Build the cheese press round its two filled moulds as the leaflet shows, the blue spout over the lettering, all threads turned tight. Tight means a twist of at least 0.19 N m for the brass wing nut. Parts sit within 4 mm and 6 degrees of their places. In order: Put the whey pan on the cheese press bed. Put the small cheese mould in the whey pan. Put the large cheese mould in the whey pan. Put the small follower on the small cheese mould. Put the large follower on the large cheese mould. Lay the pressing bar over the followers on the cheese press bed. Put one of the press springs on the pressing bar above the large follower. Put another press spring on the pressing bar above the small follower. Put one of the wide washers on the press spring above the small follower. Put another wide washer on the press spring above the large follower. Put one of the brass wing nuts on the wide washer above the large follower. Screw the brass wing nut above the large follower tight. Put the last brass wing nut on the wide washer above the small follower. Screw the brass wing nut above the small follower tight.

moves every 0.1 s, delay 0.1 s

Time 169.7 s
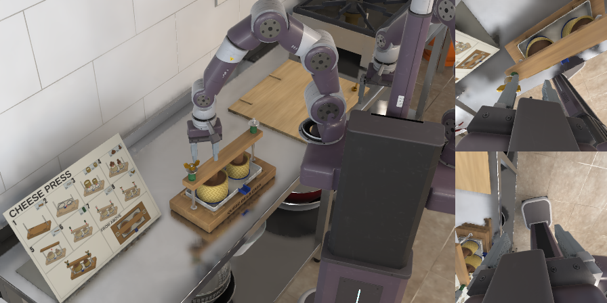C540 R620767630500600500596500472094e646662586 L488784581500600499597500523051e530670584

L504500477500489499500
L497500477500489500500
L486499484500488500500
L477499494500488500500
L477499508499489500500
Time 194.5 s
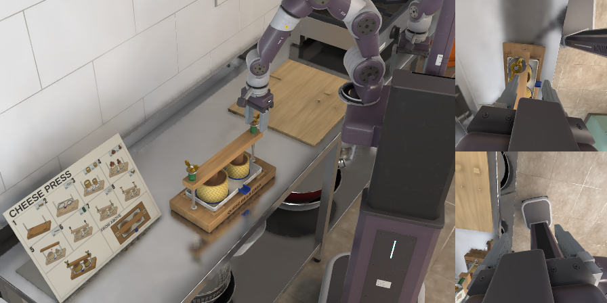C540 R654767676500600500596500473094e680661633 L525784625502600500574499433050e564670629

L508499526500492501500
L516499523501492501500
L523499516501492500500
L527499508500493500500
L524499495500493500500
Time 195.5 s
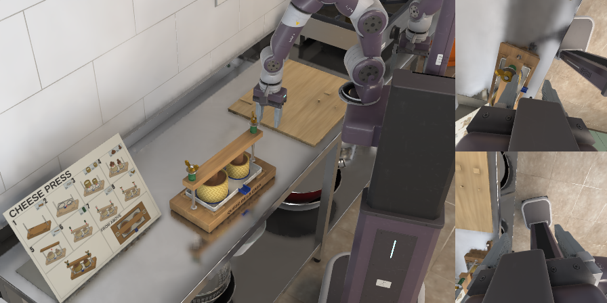C540 R654767676500600500596500473094e680661633 L534784625501600500590499457050e570667629

L479499498500492500500
L479499512500493500500
L489499522499493501500
L501500527499492501500
L509500528500492501500
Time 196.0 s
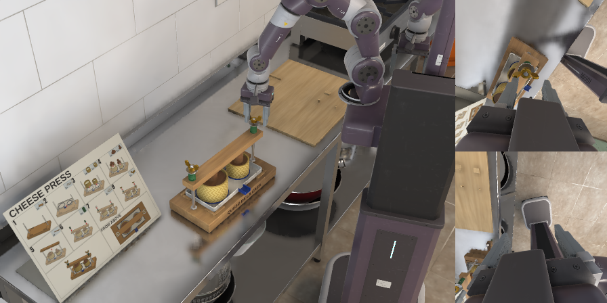C540 R654767676500600500596500473094e680661633 L526784630501600499595499469050e565669631

L515499526501492500500
L522499516501493500500
L527499503500493500500
L521499488500493500500
L512499478500492499500
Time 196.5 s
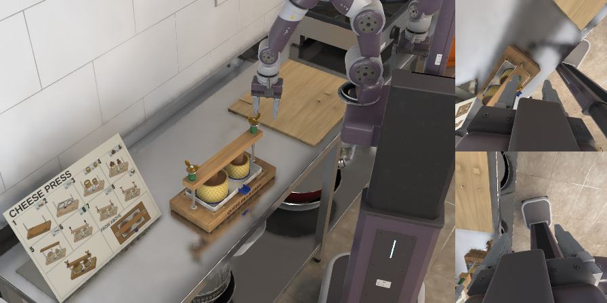C540 R654767676500600500596500473094e680661633 L535784638500600499599500483051e570667636

L504499475500492499500
L498499476500492500500
L487499482500492500500
L478500491500492500500
L478500505499493500500
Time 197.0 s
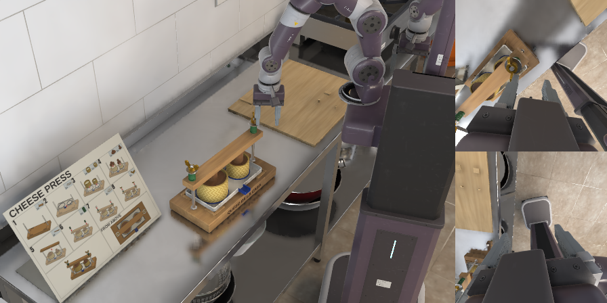C540 R654767676500600500596500473094e680661633 L532784627501600500600499500049e568668630

L482499518499493501500
L489499524500492501500
L496499526500492501500
L507499526500493501500
L516499523501493500500
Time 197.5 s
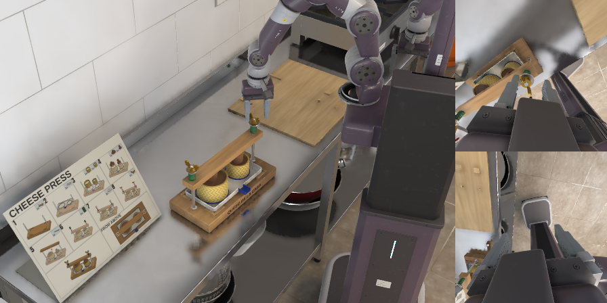C540 R654767676500600500596500473094e680661633 L527784637501600499599499512050e566669635

L523499510501492500500
L525499496500492500500
L520500486500493500500
L511500480501493499500
L504499475500492499500
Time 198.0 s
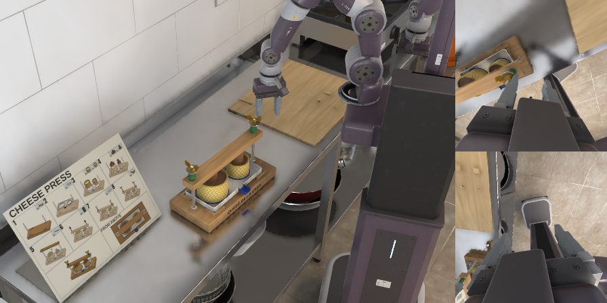C540 R654767676500600500596500473094e680661633 L537784637500600500596500527050e571666635

L496499475500492500500
L484499484500492500500
L476499496499492500500
L477499509499492500500
L483500520499492501500
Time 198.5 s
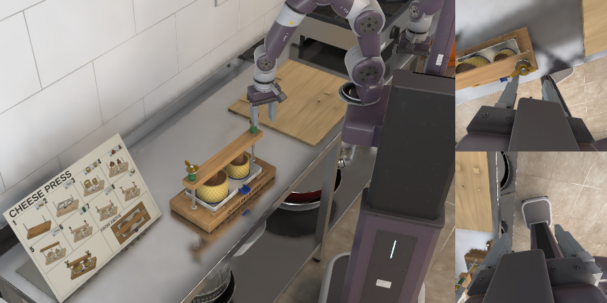C540 R654767676500600500596500473094e680661633 L529784631501600500591499542050e566669632

L488499526500492501500
L492499525500493501500
L495499508
L498500490501499500488
L500503482
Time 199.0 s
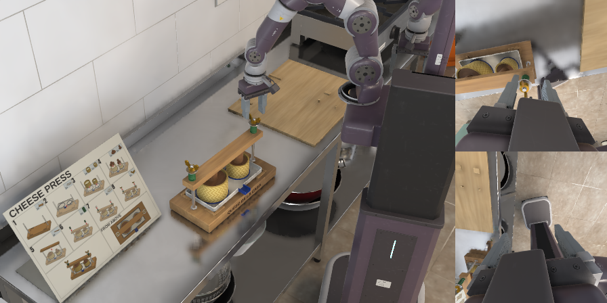C540 R654767676500600500596500473094e680661633 L524784639500600499587500550050e564670637

L502506483500500500482
L502506490
L501505497
hold
hold
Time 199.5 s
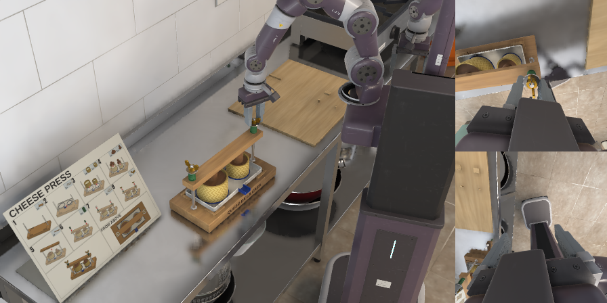C540 R654767676500600500596500473094e680661633 L524787633501600499586499550032e562671633

hold
hold
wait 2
L501499500500500500468
hold
hold
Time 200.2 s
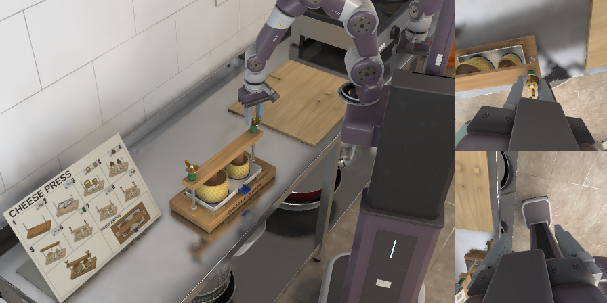C540 R654767676500600500596500473094e680661633 L525787633501600499586499550019e562671634

L500499500
L500499500500511501500
L500499500500529501500
L500499500500541500500
L500499500500543500500
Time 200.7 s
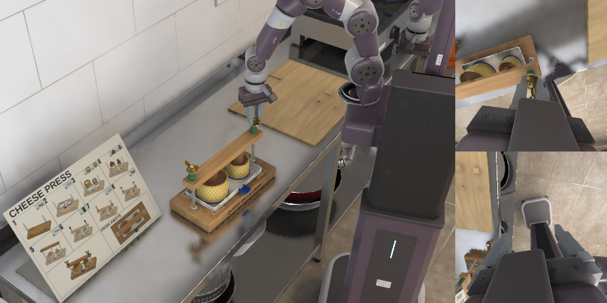C540 R654767676500600500596500473094e680661633 L525787633501600499595499532019e562671634

L500499500501539500500
L500499500501535500500
L500499500500529500500
L501499500500523500500
L501499500500519500500
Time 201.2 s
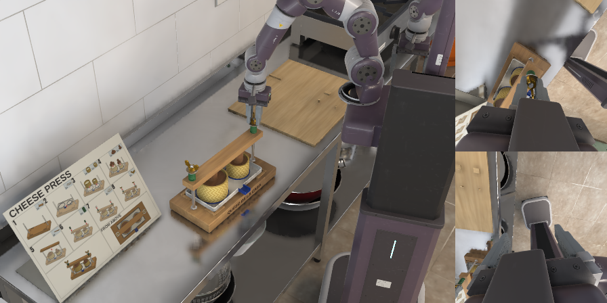C540 R654767676500600500596500473094e680661633 L524787633501600499592499460019e562672634

L501499500500516500500
L501499500500514500500
L501499500500514500500
L501499500500513500500
L501499500500509500500
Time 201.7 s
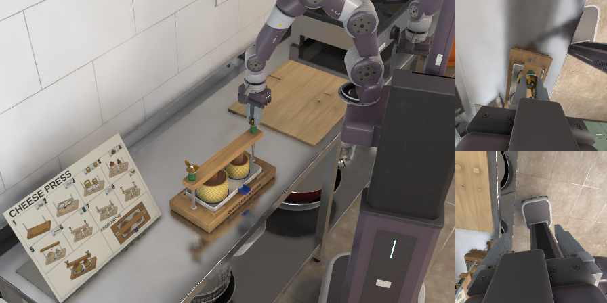C540 R654767676500600500596500473094e680661633 L524787633501600499578499437019e562672634

L501499500500498500500
hold
hold
hold
hold
L501499500500499500523
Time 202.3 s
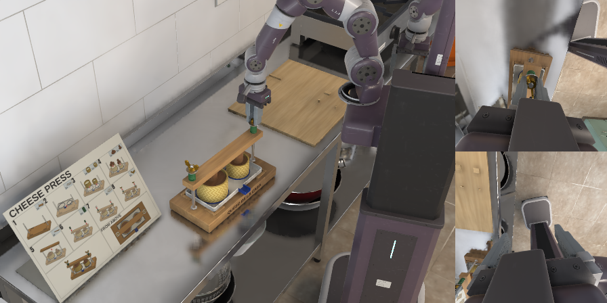C540 R654767676500600500596500473094e680661633 L524787633501600499577499436019e562672634

hold
hold
hold
hold
hold
L501485500
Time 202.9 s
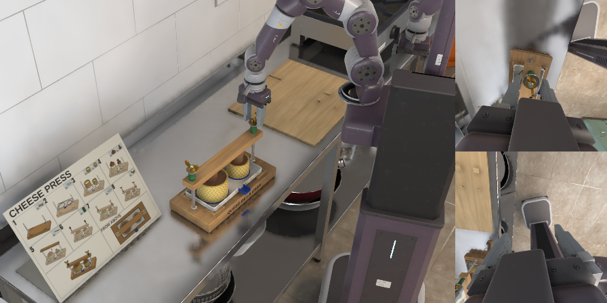C540 R654767676500600500596500473094e680661633 L524787633501600499578499437042e562672634

L504471498
L516463490
L529461480
L537462474
L538467473
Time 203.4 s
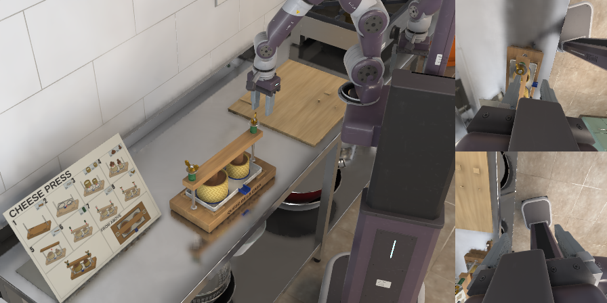C540 R654767676500600500596500473094e680661633 L534769626500600500578500437042e581660631

Re500501500 L532474477e535484497
Re500502500 L524482483e523487499
L513491491500500499500e512494500
L505497497e504499500
Le500500500
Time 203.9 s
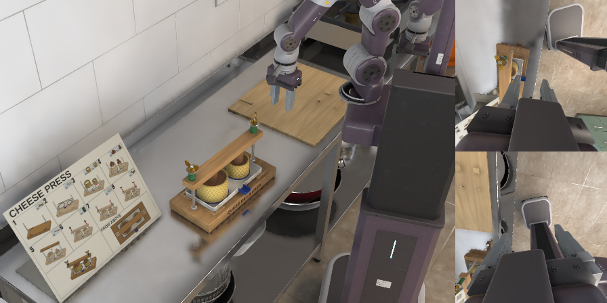C540 R654767676500600500596500473094e681662633 L545761619500600500578500437042e593655630

hold
hold
hold
hold
hold
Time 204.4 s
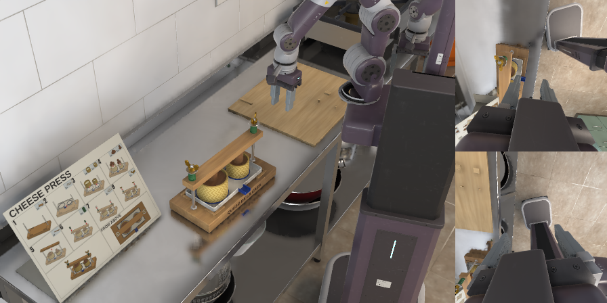C540 R654767676500600500596500473094e681662633 L545761619501600500578499437042e593655630

hold
hold
hold
hold
hold
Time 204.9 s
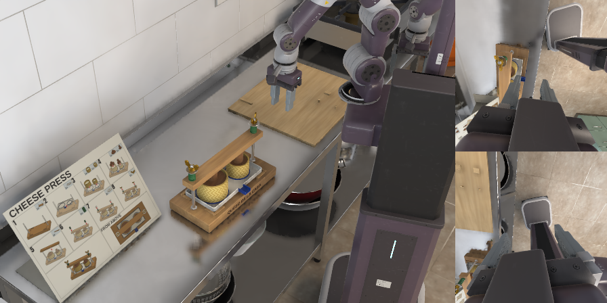C540 R654767676500600500596500473094e681662633 L545761619501600500578499437042e593655630

done
